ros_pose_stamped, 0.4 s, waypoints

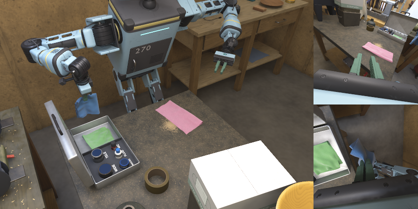R 215 -439 147, -22 -1 -98, -98 0 22, 3. L 389 268 170, 52 -79 -32, -84 -55 0, 22. Base. Camera 1237 -621 930, -66 38 -65, 50 86 0
right_pose: {position: {x: 0.2146, y: -0.4388, z: 0.1474}, orientation: {x: 0.704, y: -0.702, z: -0.075, w: 0.078}}
right_gripper: {position: 0.0026}
left_pose: {position: {x: 0.3890, y: 0.2678, z: 0.1698}, orientation: {x: 0.714, y: -0.387, z: 0.514, w: 0.276}}
left_gripper: {position: 0.0225}
base: {forward: 0.0000, left: 0.0000, turn_left: 0.000}

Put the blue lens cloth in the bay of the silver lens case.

right_pose: {position: {x: 0.2129, y: -0.4384, z: 0.1383}, orientation: {x: 0.704, y: -0.702, z: -0.075, w: 0.078}}
right_gripper: {position: 0.0033}
left_pose: {position: {x: 0.3889, y: 0.2677, z: 0.1696}, orientation: {x: 0.714, y: -0.387, z: 0.514, w: 0.276}}
base: {forward: 0.0000, left: 0.0001, turn_left: 0.000}
